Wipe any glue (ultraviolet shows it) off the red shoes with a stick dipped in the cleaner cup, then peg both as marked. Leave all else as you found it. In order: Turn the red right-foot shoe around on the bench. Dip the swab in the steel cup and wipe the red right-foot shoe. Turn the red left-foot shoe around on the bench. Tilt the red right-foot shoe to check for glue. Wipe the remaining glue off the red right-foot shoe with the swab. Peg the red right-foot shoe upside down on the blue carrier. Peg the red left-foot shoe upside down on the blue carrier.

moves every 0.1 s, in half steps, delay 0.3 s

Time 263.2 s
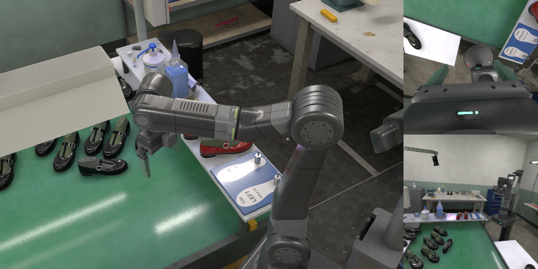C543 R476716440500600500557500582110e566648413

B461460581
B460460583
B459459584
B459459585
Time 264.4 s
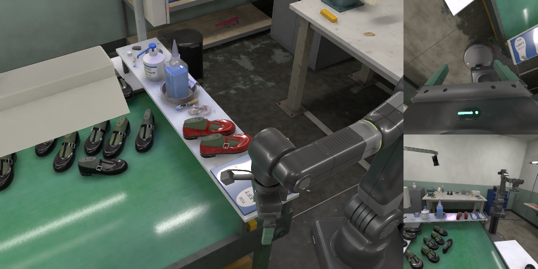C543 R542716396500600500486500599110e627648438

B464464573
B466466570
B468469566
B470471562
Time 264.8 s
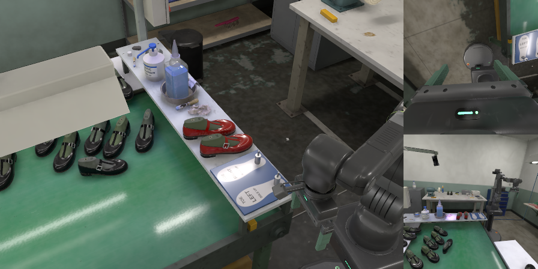C543 R568716394500600500463500593110e640648454

B472473558
B474475553
B476478548
B478480542
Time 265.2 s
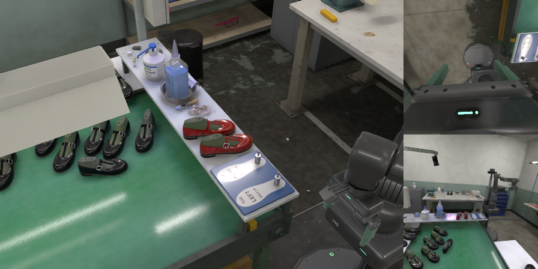C543 R589716396500600500445500584110e648648469

B481483537
B484484533
B487484528
B489487520
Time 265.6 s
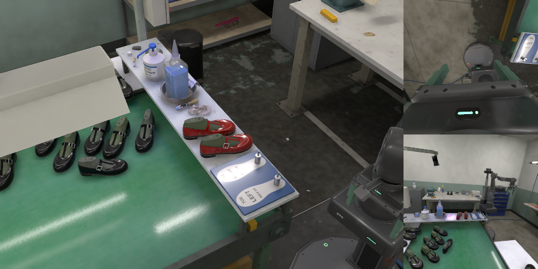C543 R603717398500600501435499576110e652648479

B491490510
B493494505
B496498503
B498499501
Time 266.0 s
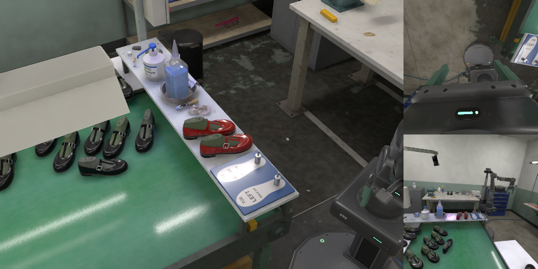C543 R609716401500600500429500571110e655648489

B498496501
B495491502
B490485501
B485478501
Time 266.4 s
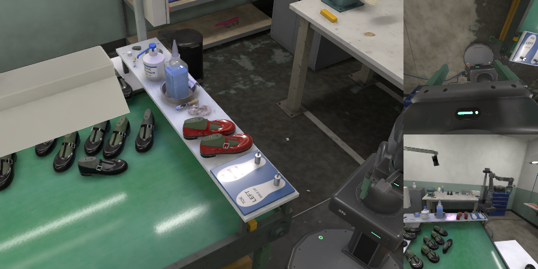C543 R611716406500600500429500570110e654648495

B480471504
B474464504
B469458504
B468455505
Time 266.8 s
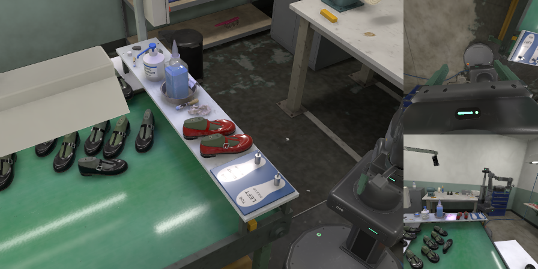C543 R609716411500600500428500569110e652648502

B472455505
B475454507
B474453508
B471452508
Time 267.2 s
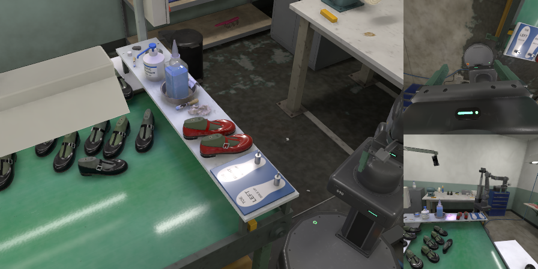C543 R610715434499600499427500568110e648648521

B467449508
B465446508
B463443508
B462436514
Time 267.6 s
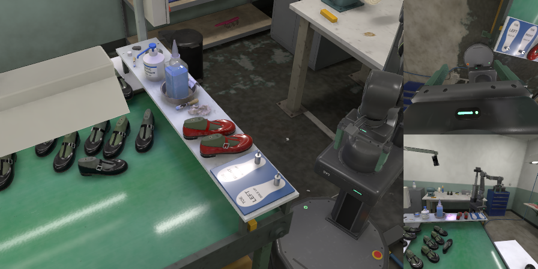C543 R603716455500600500426500567110e641648545

B465430520
B462434512
B457437505
B455435505
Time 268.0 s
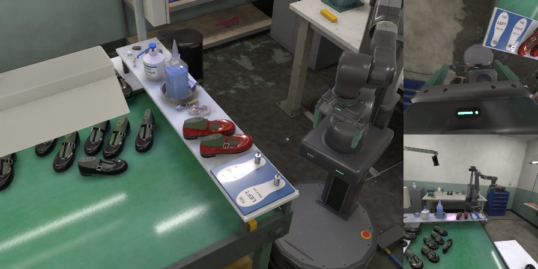C543 R597717480500600501424499565110e634648579

B458438507
B463442510
B464445512
B458443508
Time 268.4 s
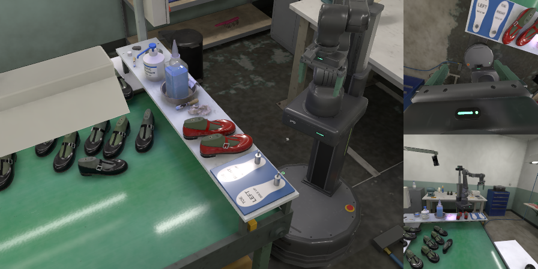C543 R584716519501600498423502564110e621648596

B458441507
B461442507
B463444507
B464447506
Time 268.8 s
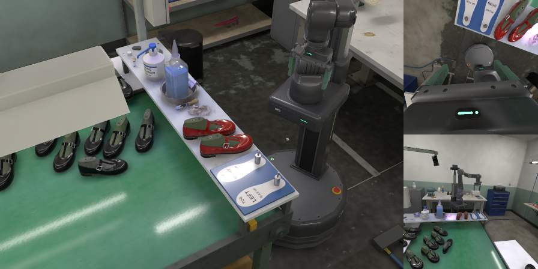C543 R583715542500600499420500560110e613648628

B467449507
B470451507
B472454507
B475460507
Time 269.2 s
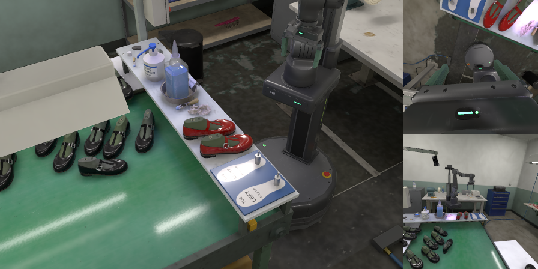C543 R578715569499600500419500559110e603648651

B475463506
B475465504
B478469504
B482473503
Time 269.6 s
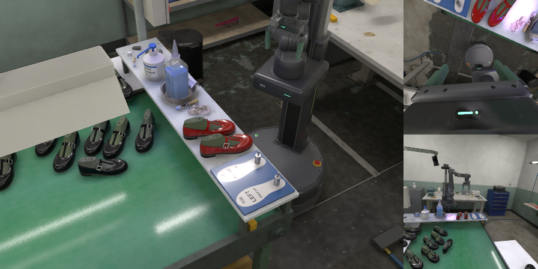C543 R569716587500600500418500557110e596648678

B486478503
B489482502
B491487502
B494491501
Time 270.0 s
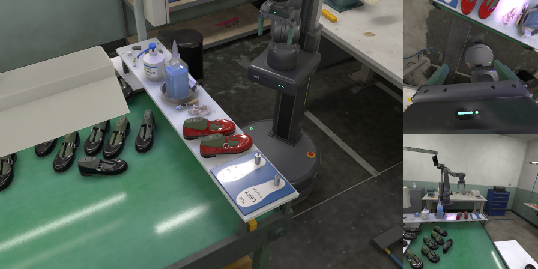C543 R564716602500600500417500556110e591648691

hold
hold
hold
hold
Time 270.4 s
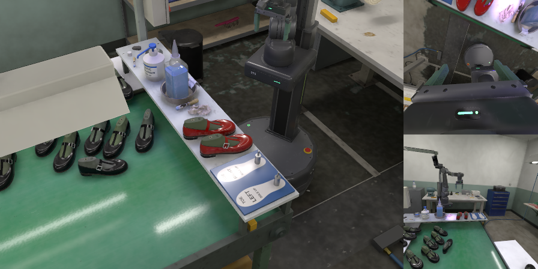C543 R563716608500600500417500556110e589648695

hold
R498502499500492500487
R495506494500484500500
R486514485500472500500
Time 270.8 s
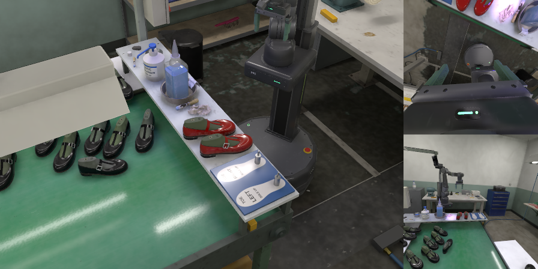C543 R563716607500600500417500556110e589648695

R479524478500462500500
R471536465503450500500
R463546455503438500500
R453558442502426497500
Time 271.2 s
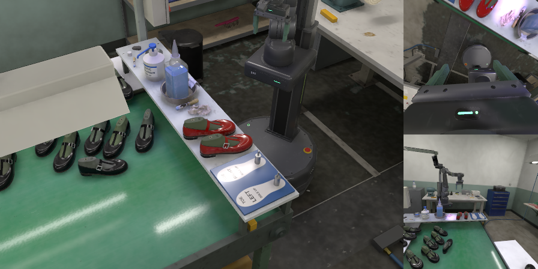C543 R561718605500600500409500542097e589648691

R444566437502418497500
R439572430501410498500
R438576427498406499500
R440578426497406498500
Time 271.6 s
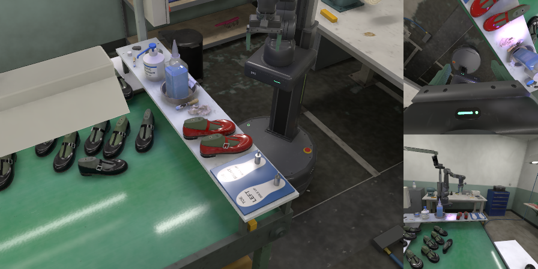C543 R552729594501600503400501494097e584650673

R440578426497406498500
R437578426496408499500
R438580427494410501500
R442580430493412503500
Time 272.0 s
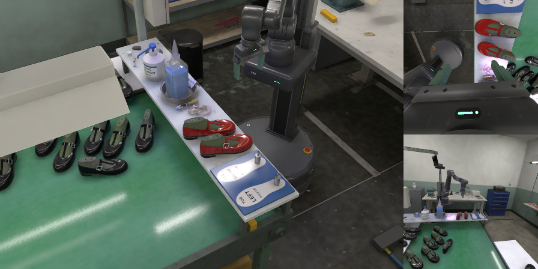C543 R539746578502600503427503432097e576658651

R445580432493416503500
R451576441494426501500
R458572451496438502500
R469564461496452502500
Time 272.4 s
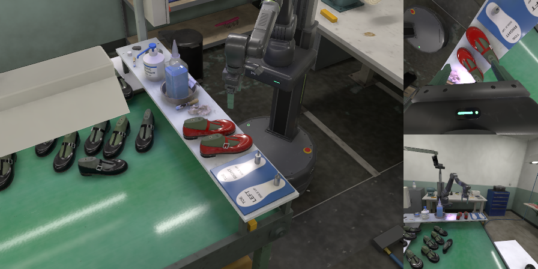C543 R526764562500600501485501401097e567670633

R478558472499464502500
R486546485500480500500
R493534493501492498500
R498518499
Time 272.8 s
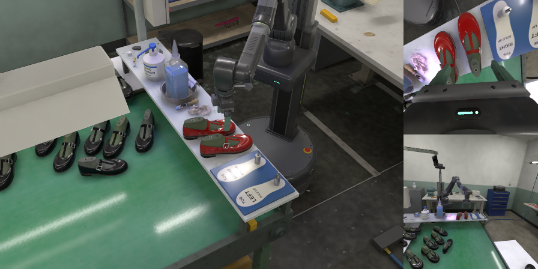C543 R517779552500600499527499404097e561681622

hold
hold
hold
hold
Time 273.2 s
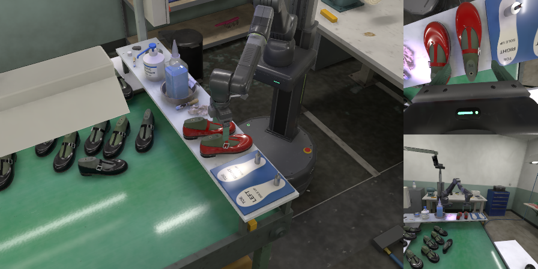C543 R516786550501600500534500406097e560684619

hold
R500498503
R500496503
hold
R500498503
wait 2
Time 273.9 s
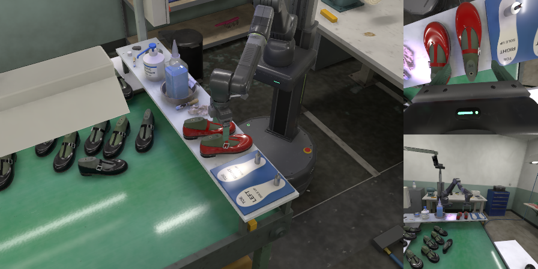C543 R516786550501600500534500406097e560684620

R500510503500502500500
R502526504500504500500
R502548504500504500500
R505562503500504500500
R503566502499504502500
R500562503
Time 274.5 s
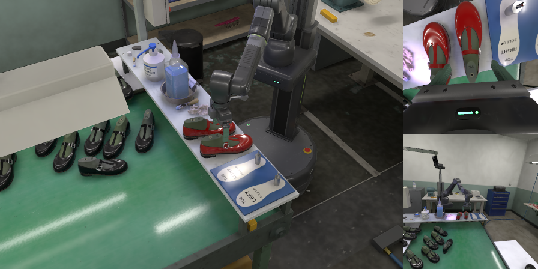C543 R516790550501600500532500405097e559686618

R500552503
R500542503
R500532503500500500500
R500526503
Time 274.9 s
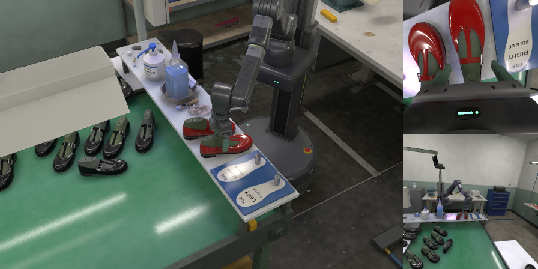C543 R516804551500600500530500405097e558692613

R499514502
hold
hold
R502498501500500500460
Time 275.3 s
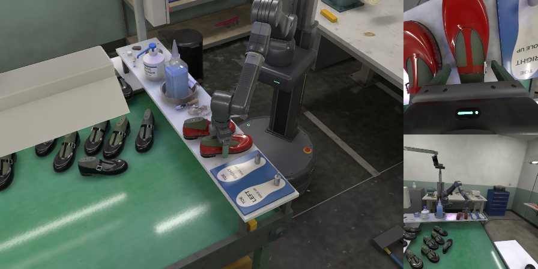C543 R516811551500600500530500405097e557695611

R502498501500500500460
R502498501500500500460
hold
hold
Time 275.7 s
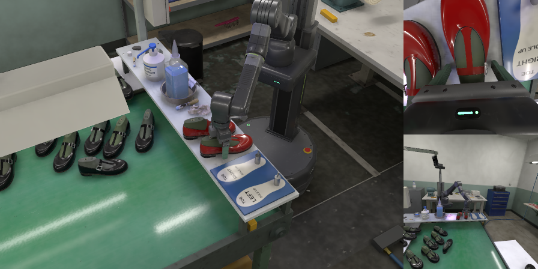C543 R516811551500600500530500405097e557695611

R500498503500500500460
R500500503500500500490
R500500503500500500490
R500500503500500500490
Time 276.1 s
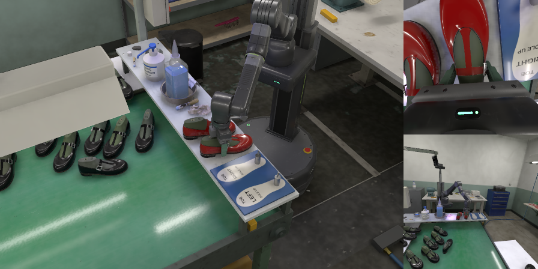C543 R516811551500600500530500405065e557695611

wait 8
R499484502
R499464502
R499432502497500500500
R495406507496502502500
R482392526498502506500
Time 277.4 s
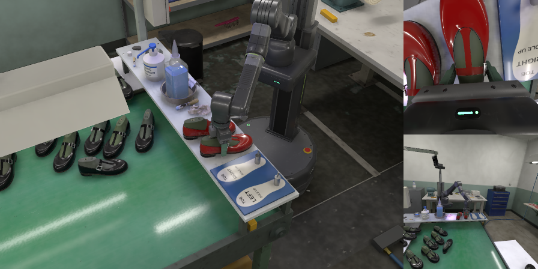C543 R516810551500600500530500405065e557693612

R465392546504500512500
R449404569516496519500
R436416584530496523500
R427430598541496529500
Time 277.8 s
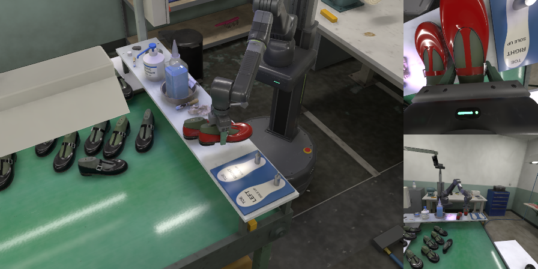C543 R513791554496600499529500404065e560681622

R425436604547498531500
R426442605553500530500
R429446601556502532500
R432450597556504532500
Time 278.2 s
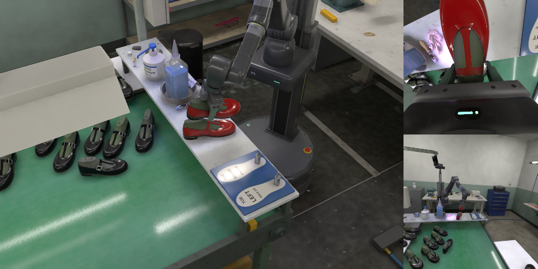C543 R499774573478595521530527409065e559676628

R437452593557506530500
R441454588556508527500
R446458580554508528500
R456462567546508525500
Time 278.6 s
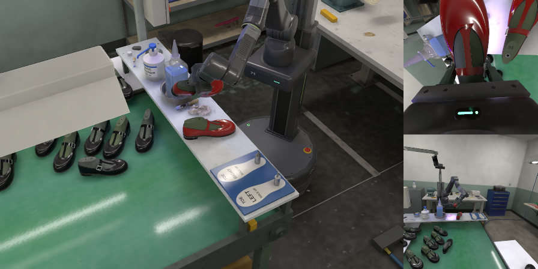C543 R484763594459572556517566427065e555679627

R467470550539508520500
R479478534530506513500
R489488519520502509500
R498492510511500505500
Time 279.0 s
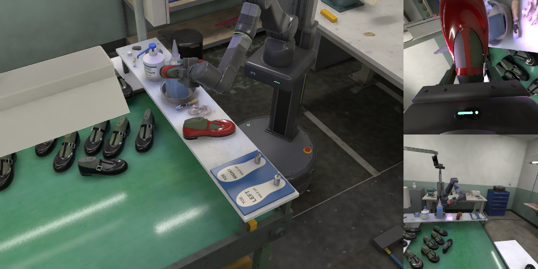C543 R473755609453539579499589455065e547685625

hold
hold
R502498501497502505500
R503498502492506514500
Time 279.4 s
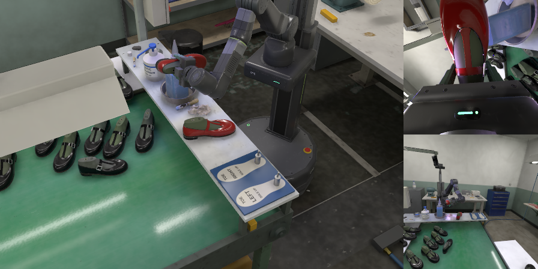C543 R471753613452526584493594467065e545687624

R505498503486508527500
R507498505479512537500
R511496505473516549500
R514498508465518561500
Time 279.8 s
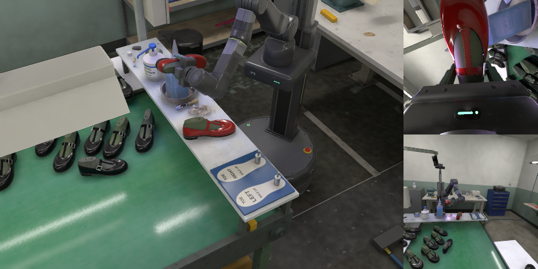C543 R471753613453526584485592463065e545687624

R516500509459522572500
R518500510455526581500
R519500508453526584500
R520498509453526584500
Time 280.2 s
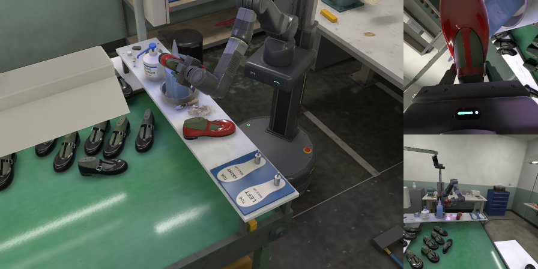C543 R473753614452526584446567448065e547686624

R519498511453528584500
R519500511453528584500
R518500510452526586500
R518500510452526586500
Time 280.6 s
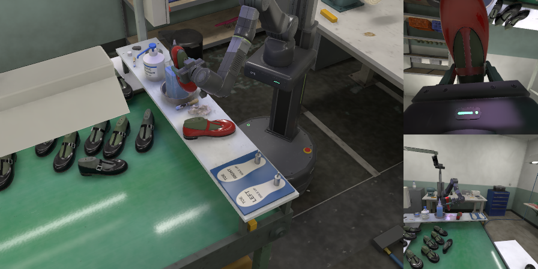C543 R477754616452526584413501450065e549684625

R519500511451526583500
R518500510453526582500
R516498509456524577500
R514498508462522568500
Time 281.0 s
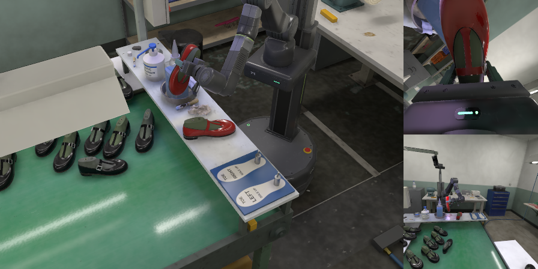C543 R480754618453526584428434479065e551682626

R513498506468518556500
R509498504475514546500
R505498503483510532500
R503498502488506521500
